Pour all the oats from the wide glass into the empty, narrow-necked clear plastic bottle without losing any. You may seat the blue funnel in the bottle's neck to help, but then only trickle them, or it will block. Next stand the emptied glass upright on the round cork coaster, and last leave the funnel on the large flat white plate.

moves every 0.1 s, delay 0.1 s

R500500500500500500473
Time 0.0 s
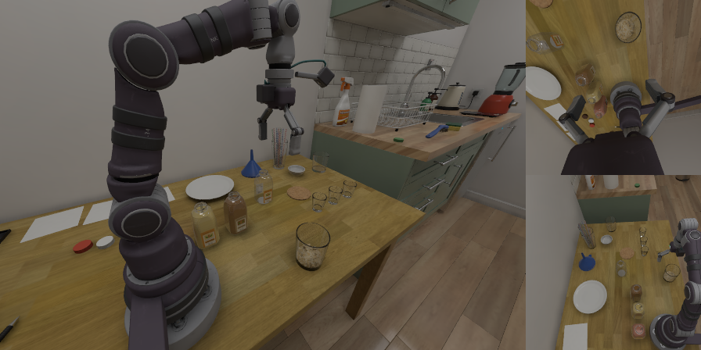C528 R508526330500600500551500414092e469493306

R501503503501498499500
R503507508502494497500
R506515517505488494500
R509523526508482491500
R510531536512475488500
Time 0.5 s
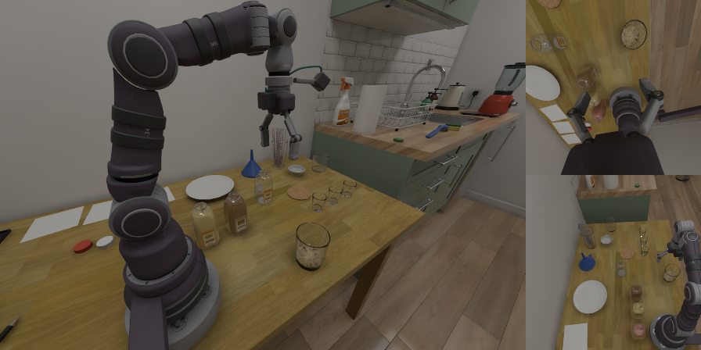C528 R510531336506600505562501421069e469493306

R510536546516470485500
R505539554519466485500
R499539558522465487500
R492538560523464489500
R485535560524465491500
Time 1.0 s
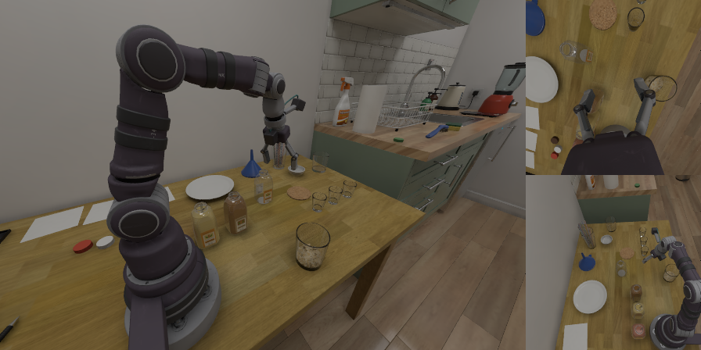C528 R512548358515591538592501461065e472494308

R481532555523467493500
R479527548521471496500
R482521537517476498500
R485515527513483499500
R491509516508489499500
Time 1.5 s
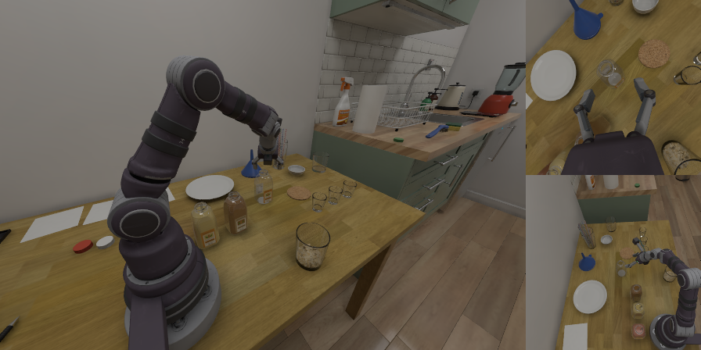C528 R504559378498576565600501502065e481500314

R495504508
hold
hold
hold
R500504503500500500487
R499507506
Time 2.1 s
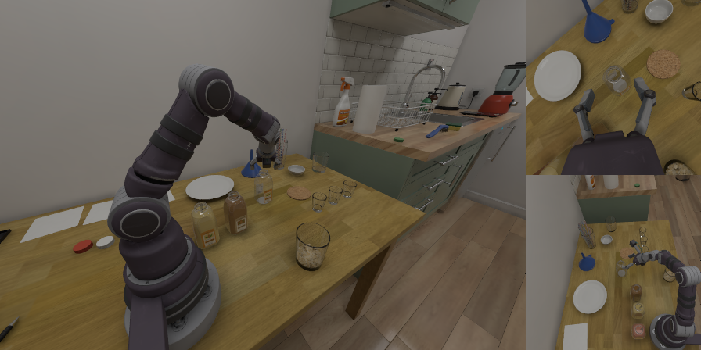C528 R502560380496573568600500507065e482502315

R499512511
R499516515
R498517516
R498516515
R499512511
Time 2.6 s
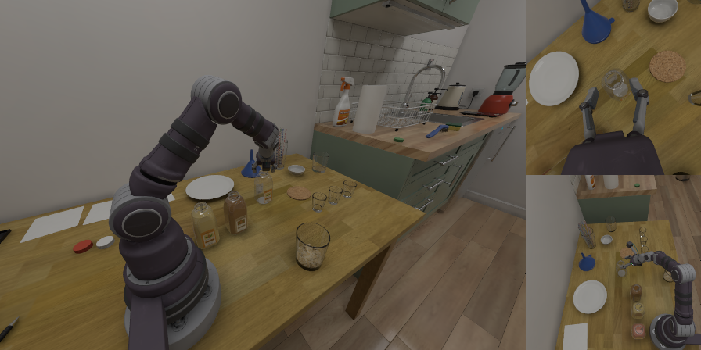C528 R502566386495573568600500507052e485506320

R500509508
hold
hold
hold
hold
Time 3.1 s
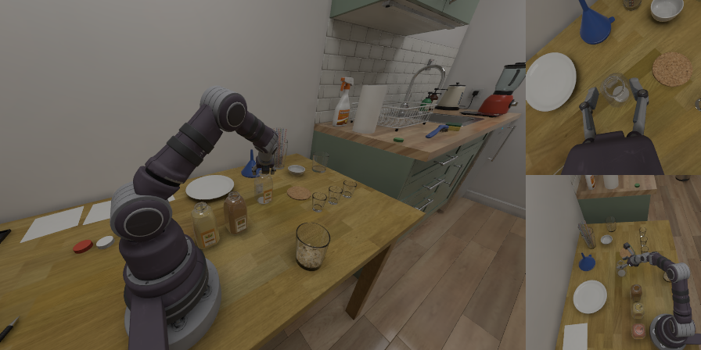C528 R502569388496573568600500507052e486508322

R500500500500500500473
hold
hold
hold
hold
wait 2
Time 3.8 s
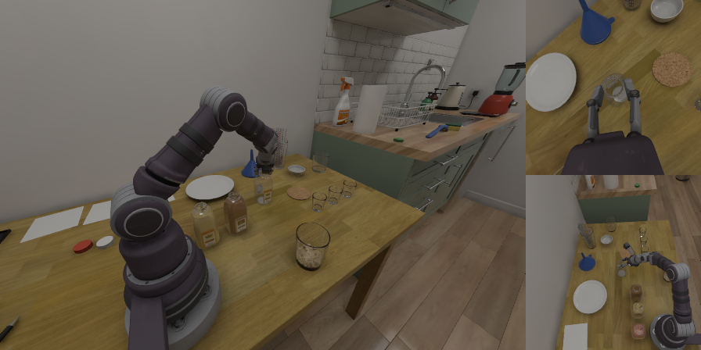C528 R502569388496573568600500507034e486508322

hold
hold
R500501500500500500490
hold
hold
hold
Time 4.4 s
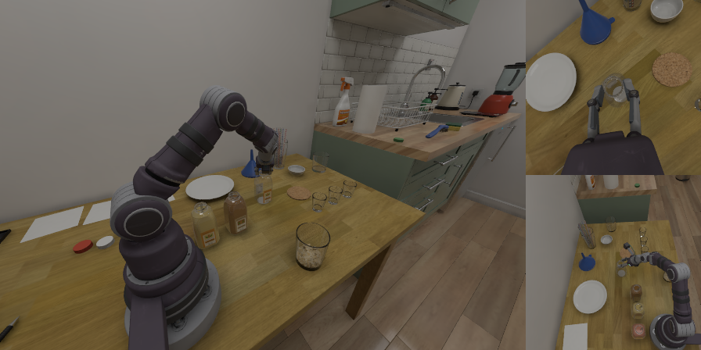C528 R502569388496573568600500507033e486508322

hold
R500495500
R499489500
R498480503501498499500
R496472507503496497500
R493464513505492493500
R489458519508489490500
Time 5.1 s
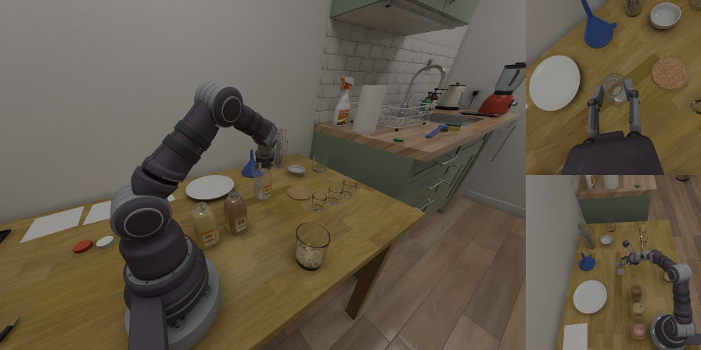C528 R501562390495572569600497510033e483505320

R484455526511485485500
R479456532514481482500
R474461538516478477500
R470468541518477474500
R466479542520477472500
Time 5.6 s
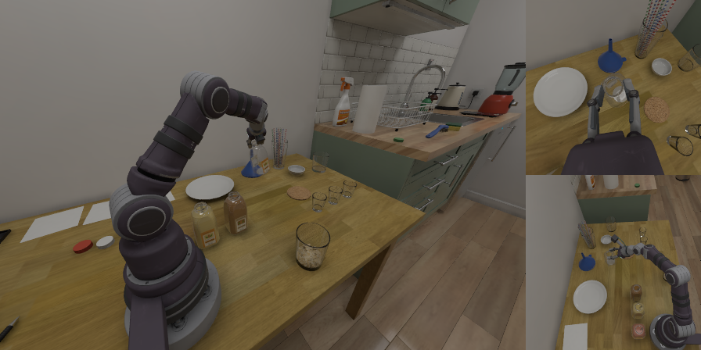C528 R492543403493560580589468532033e479504323

R463490541521477470500
R460503539521479469500
R459513537521481469500
R460522533520483470500
R462527529519486472500
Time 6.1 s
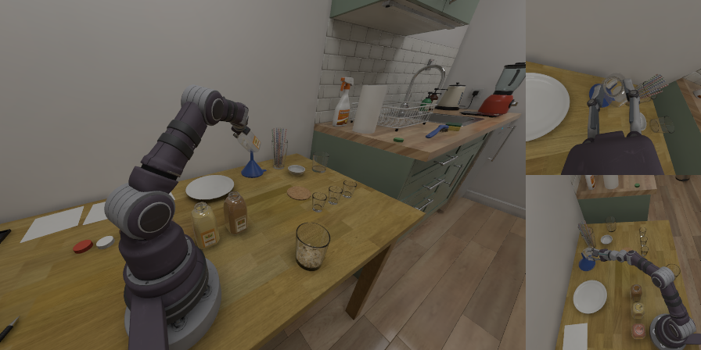C528 R475542421487537592551423538033e474511334

R467529523516489476500
R473527518513492481500
R481521512509494486500
R487515507507496491500
R493509504504498495500
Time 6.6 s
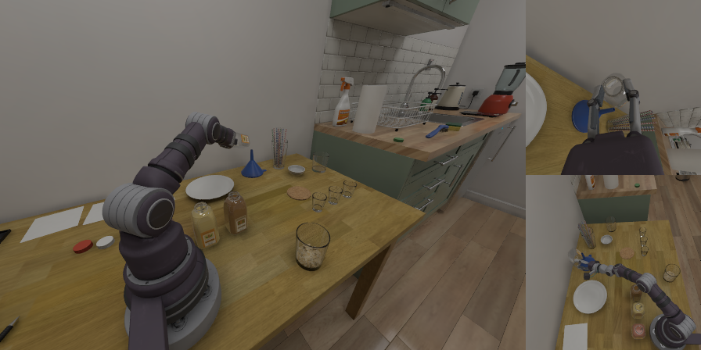C528 R463553430482522596519405525033e469522342

hold
R499502501
hold
hold
hold
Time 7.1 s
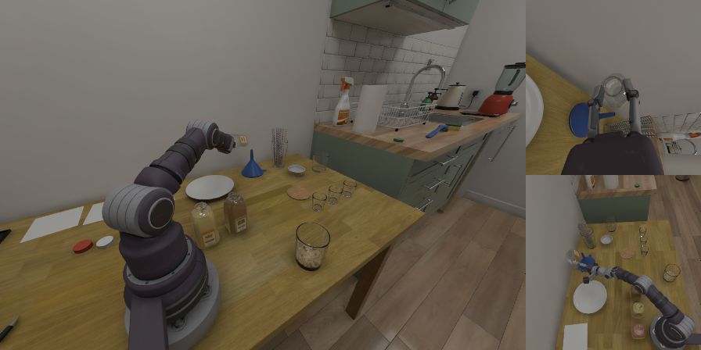C528 R462554431482520596516404523033e469524343

R500504500
R500510501
R499520503
R499528504
R499533505
R500534505
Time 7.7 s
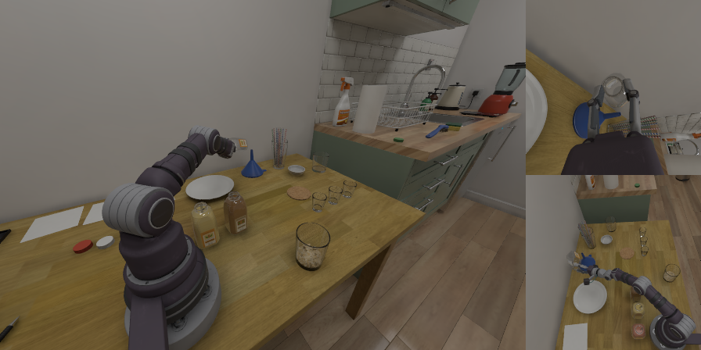C528 R461562432482520596516404523033e469531345

R502531504500499499500
R505526502
R510518501500502500500
R516511501500507500500
R519506503500514500500
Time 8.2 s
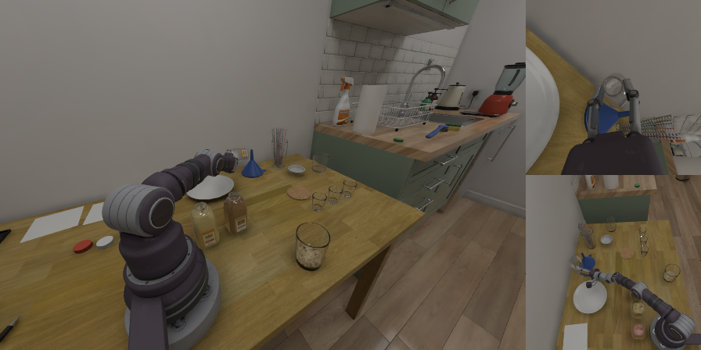C528 R464573433482520596515404523033e469543345

R521503503500520500500
R521501501500523500500
R521501499500522500500
R519498497500518500500
R515495497500514500500
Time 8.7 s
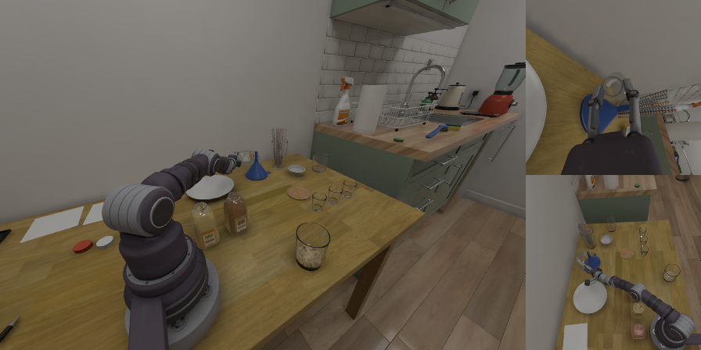C528 R473574434511520597521404517033e466541346

R509488500500509500500
R502483503500505500500
R498483504
R497486504
R498491502
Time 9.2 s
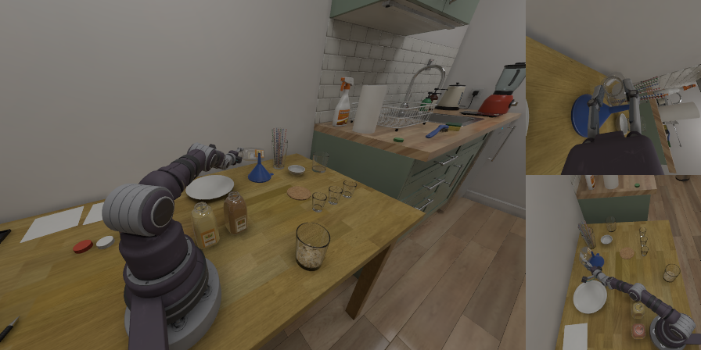C528 R475569434522520595523404515033e464538346

R499496501
hold
hold
R500494500
R500487500
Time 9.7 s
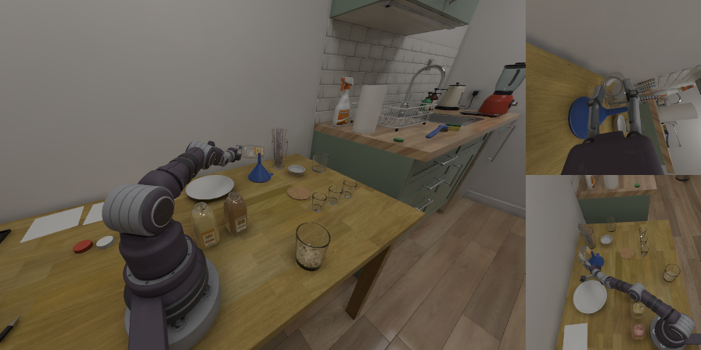C528 R475567434522520596523404515033e464537346

R502478500501501504500
R505472499502502508500
R510465497504504515500
R514461496505506522500
R518460495507508530500
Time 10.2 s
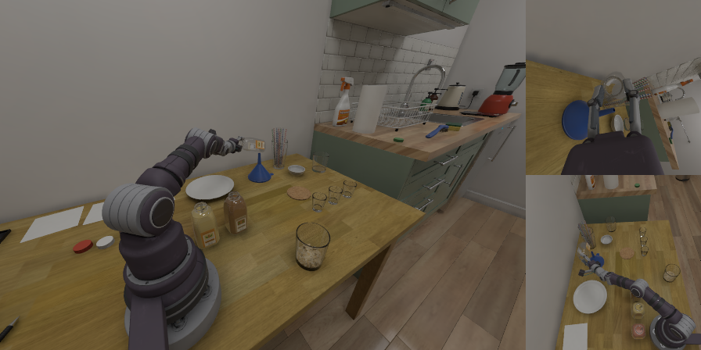C528 R478554434523520595539409510033e467527344

R521462494509510536500e519482489
R524467493511511541500
R525471492512512543500
R526477491512512544500
R526481491512512544500
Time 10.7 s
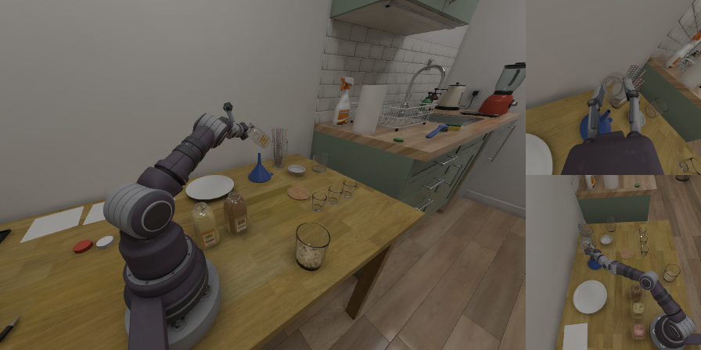C528 R488540430526520594585449488033e476520339

R526487490512512544500
R525492490513512544500
R525498489513512544500
R524503489514512544500
R524508488514512544500
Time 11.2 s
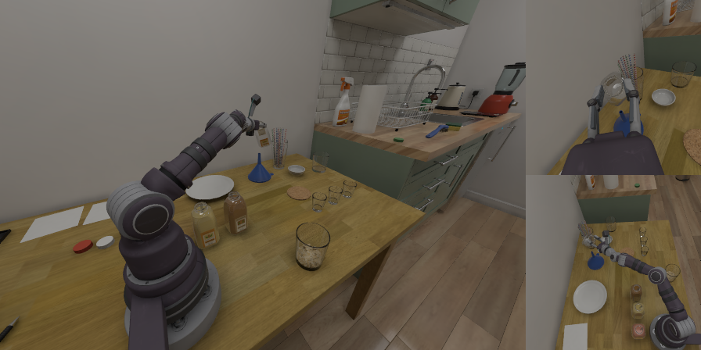C528 R500537426529521593593517467033e484521335

R524514488514512544500
R524519487514513544500
R523523487515513543500e521523488
R522526487514512542500
R521527487514511540500
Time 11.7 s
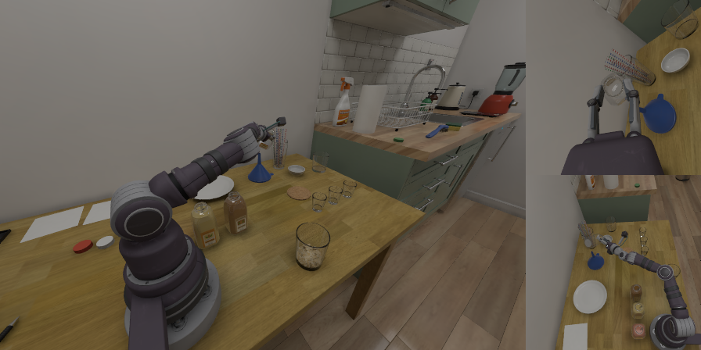C528 R510545420533521592553577463033e493529329

R518525489512510535500
R515522491510509529500
R511517493508506521500
R508512495506504514500
R504507497503502508500
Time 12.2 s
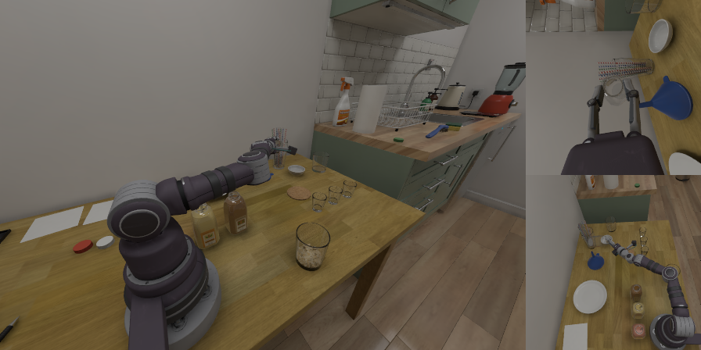C528 R516554416535521591512596473033e497537326

hold
hold
R500501500
hold
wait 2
R500505501
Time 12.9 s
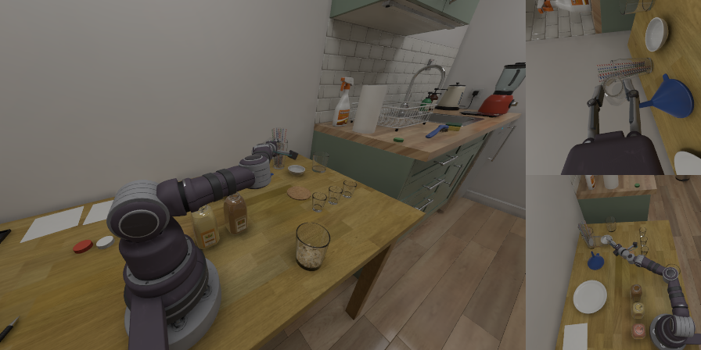C528 R517555416535522591509596474033e497538325

R500511502
R501521503
R502529504
R502535505
R501535505500499500500
